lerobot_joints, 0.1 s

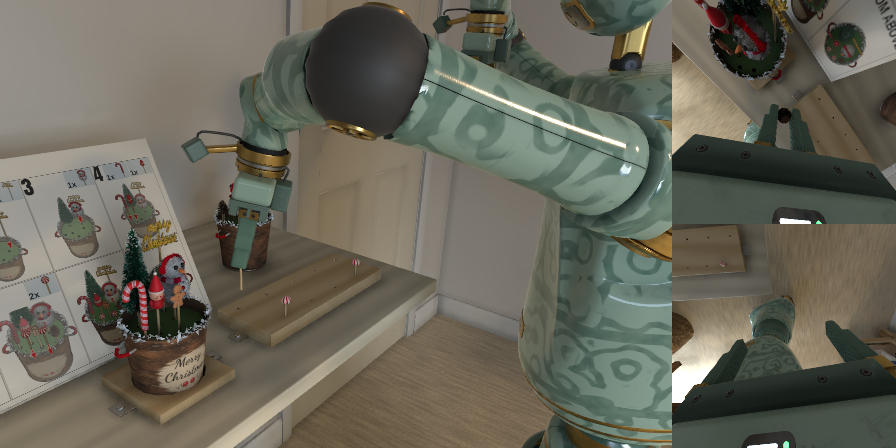R joints 131 56 -70 132 -98 140 -137, 278 -222 1172, 0 0 -100, -17 -99 0, 110. L joints 125 35 -116 101 122 -88 106, 542 184 995, 19 6 -98, 31 -95 0, 17. Torso joints 279. Camera 240 799 1289, 25 -91 -34, -96 -29 5
{"right_j1.pos": 130.7, "right_j2.pos": 56.4, "right_j3.pos": -69.7, "right_j4.pos": 132.2, "right_j5.pos": -98.3, "right_j6.pos": 140.1, "right_j7.pos": -137.0, "right_grip.pos": 100, "left_j1.pos": 124.6, "left_j2.pos": 34.9, "left_j3.pos": -115.7, "left_j4.pos": 100.7, "left_j5.pos": 122.1, "left_j6.pos": -87.7, "left_j7.pos": 106.0, "left_grip.pos": 16, "t1.pos": 278.6}

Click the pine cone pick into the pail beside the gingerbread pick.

{"right_j1.pos": 130.7, "right_j2.pos": 56.3, "right_j3.pos": -69.7, "right_j4.pos": 132.2, "right_j5.pos": -98.3, "right_j6.pos": 140.2, "right_j7.pos": -137.0, "right_grip.pos": 100, "left_j1.pos": 124.8, "left_j2.pos": 40.0, "left_j3.pos": -115.4, "left_j4.pos": 97.0, "left_j5.pos": 123.3, "left_j6.pos": -90.4, "left_j7.pos": 98.5, "left_grip.pos": 0, "t1.pos": 278.6}
